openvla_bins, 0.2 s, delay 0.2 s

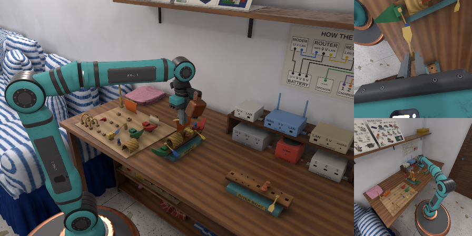R 28 11 1193, 3 89 46, 75 -33 57, 11. Base. Camera 1609, -1 -88 -48

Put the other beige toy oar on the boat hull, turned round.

158 144 116 129 152 143 0 128 128 128
